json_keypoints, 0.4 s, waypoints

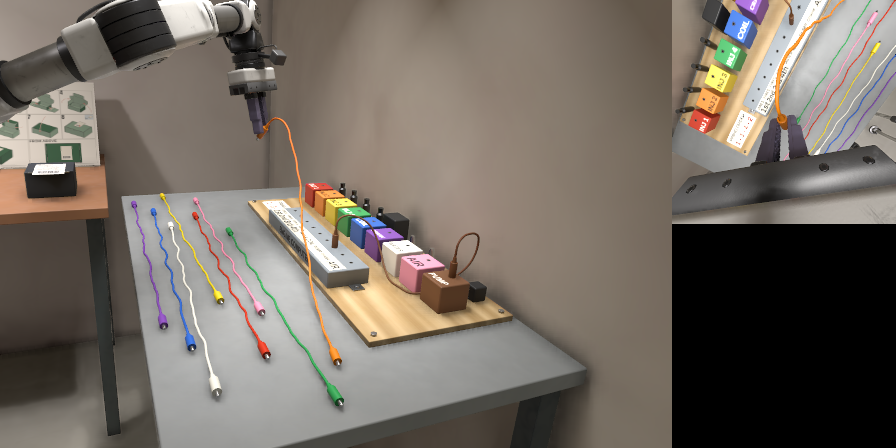R 715 319 254, 20 -10 -98, -44 -90 0, 12. Base. Camera 839 -816 443, 4 94 -33, 100 -2 6
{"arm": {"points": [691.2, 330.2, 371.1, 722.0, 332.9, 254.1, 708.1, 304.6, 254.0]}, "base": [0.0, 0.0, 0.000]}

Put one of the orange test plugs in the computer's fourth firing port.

{"arm": {"points": [686.2, 290.6, 389.3, 738.1, 289.8, 280.6, 733.6, 270.3, 280.5]}}
